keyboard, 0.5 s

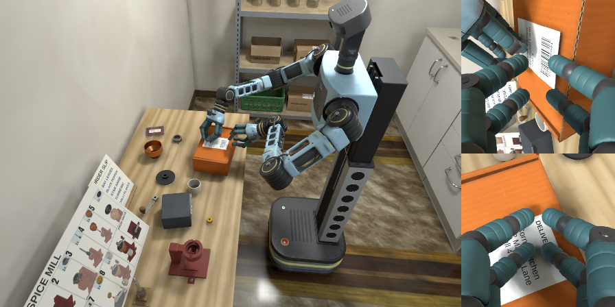R -104 952 1063, -38 69 -61, -86 0 52, 6, tips 19 -11 131, 19 11 131, -19 10 131, -19 -11 131. L 16 937 1046, -85 50 17, 49 86 -10, 16, tips 19 16 131, 19 -16 131, -19 -16 131, -19 16 131. Base. Camera 1862, 0 70 71, 100 0 0

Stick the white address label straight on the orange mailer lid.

R> a1 r16 e2 z34 thumb 0 -17 0 index 0 17 0 middle 0 26 0 ring 0 -17 -1 L> a4 r2 s21 e1 z34 thumb 0 18 0 index 0 -17 -1 middle 0 -18 0 ring 0 17 0
